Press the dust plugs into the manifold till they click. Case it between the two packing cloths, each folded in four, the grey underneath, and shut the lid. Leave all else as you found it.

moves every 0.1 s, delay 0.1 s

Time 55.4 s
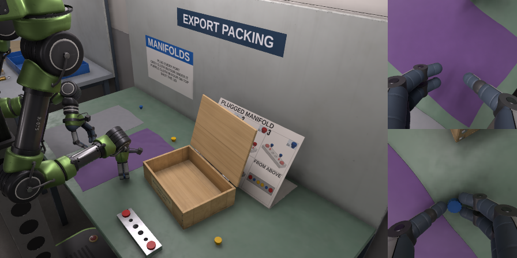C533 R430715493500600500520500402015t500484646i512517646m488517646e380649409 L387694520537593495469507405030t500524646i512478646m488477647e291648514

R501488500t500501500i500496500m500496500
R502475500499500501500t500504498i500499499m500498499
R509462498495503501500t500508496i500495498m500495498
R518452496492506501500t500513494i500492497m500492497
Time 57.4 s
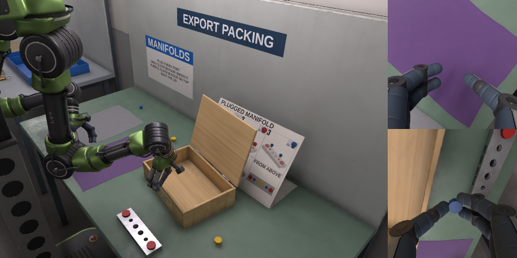C533 R472688445477597495443483419010t500488645i512514646m488515646e395660447 L388694520536593495469507405030t500524646i512478646m488477647e291648514

R486526438501510488500
R483527440501509487500
R483527445501507487500
R485527452500506488500
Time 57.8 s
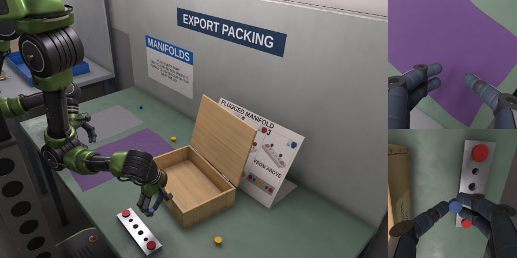C533 R467697422492600500431494427010t500488645i512514646m488515646e391658458 L387694520537593495469507405030t500524646i512478646m488477647e291648514

R489527464500505491500
R492527476
R496519487
R498511494499501499500
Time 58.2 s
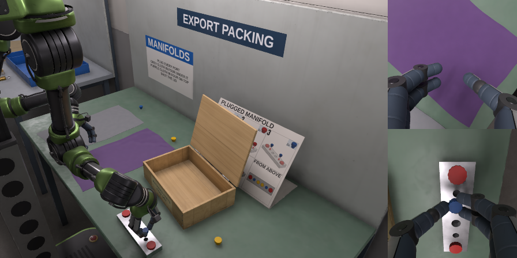C533 R464706413499600501428500430010t500488645i512514646m488515646e393658462 L387694520537593495469507405030t500524646i512478646m488477647e291648514

hold
R499501500
hold
hold
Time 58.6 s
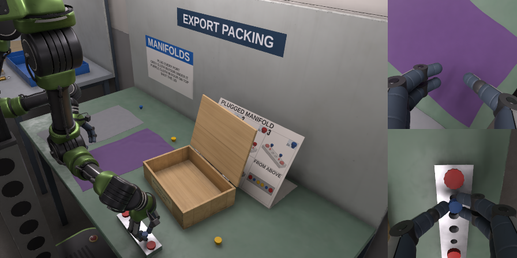C533 R464707412500600500428500431010t500488645i512514646m488515646e393658463 L387694520537593495469507405030t500524646i512478646m488477647e291648514

R500502501
R500505501
R499508501t500510496m500489495
R499509501
R500508500
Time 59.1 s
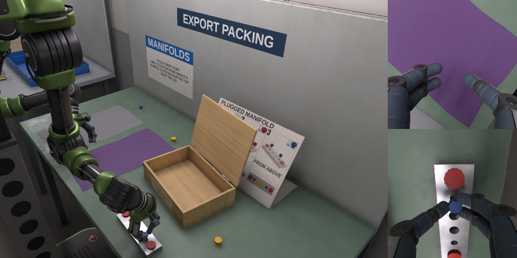C533 R464709412500600500428500431010t500488645i512514646m488515646e392658463 L387694520537593495469507405030t500524646i512478646m488477647e291648514

R500507500
R500505500
R500504500
R499503500
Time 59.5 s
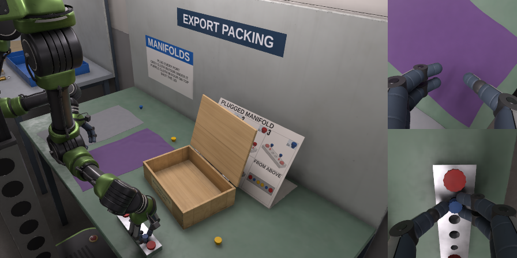C533 R464711412500600500428500431010t500488645i512514646m488515646e392658463 L387694520537593495469507405030t500524646i512478646m488477647e291648514

hold
hold
hold
Rt500505498i500495498m500495498
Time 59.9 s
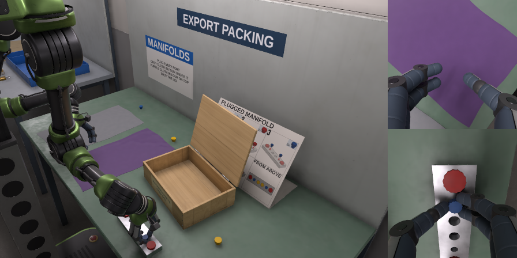C533 R464711412500600500428500431010t500488645i512514646m488515646e392658463 L388694520537593495469507405030t500524646i512478646m488477647e291648514

Rt500499500i500499500m500499500
Rt500499500i500502500m500501500
Rt500498500i500503500m500503500
Rt500497500i500504500m500504500
